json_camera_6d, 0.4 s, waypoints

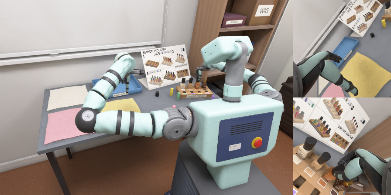R 380 -144 1285, -5 82 57, -11 -57 81, 19, tips 13 22 104, 18 52 105, 4 54 105. L -112 -59 922, -4 83 56, 25 55 -79, 81, tips 13 10 103, 18 -89 104, 3 -89 105. Base. Camera 707, 4 -82 -56
{"right": {"position": [0.380, -0.144, 1.285], "rotation": [-0.992, 0.018, -0.121, -0.110, -0.571, 0.814], "gripper": 0.019, "thumb": [0.013, 0.022, 0.104], "index": [0.018, 0.052, 0.105], "middle": [0.004, 0.054, 0.105]}, "left": {"position": [-0.112, -0.059, 0.922], "rotation": [0.967, -0.111, 0.230, 0.253, 0.554, -0.793], "gripper": 0.081, "thumb": [0.013, 0.010, 0.103], "index": [0.018, -0.089, 0.104], "middle": [0.003, -0.089, 0.105]}, "base": [0.000, 0.000, 0.000]}

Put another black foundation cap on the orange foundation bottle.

{"right": {"position": [0.379, -0.139, 1.289], "rotation": [-0.992, 0.019, -0.121, -0.110, -0.571, 0.813], "gripper": 0.004, "thumb": [0.015, 0.031, 0.102], "index": [0.018, 0.048, 0.104], "middle": [0.004, 0.049, 0.104]}, "left": {"position": [-0.112, -0.059, 0.922], "rotation": [0.967, -0.110, 0.231, 0.253, 0.555, -0.793], "gripper": 0.081, "thumb": [0.013, 0.010, 0.103], "index": [0.018, -0.089, 0.104], "middle": [0.003, -0.089, 0.105]}, "base": [0.000, 0.001, 0.001]}
